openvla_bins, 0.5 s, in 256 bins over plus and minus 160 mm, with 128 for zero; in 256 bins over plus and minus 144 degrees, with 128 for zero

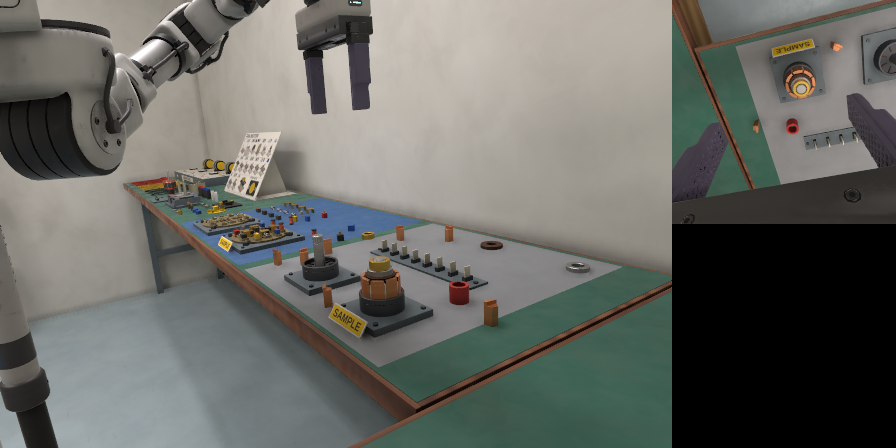R 3 -157 589, 8 97 23, -50 -16 85, 96. Base. Camera 305, -8 -97 -23

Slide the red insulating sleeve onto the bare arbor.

205 170 169 127 113 124 106 128 128 128
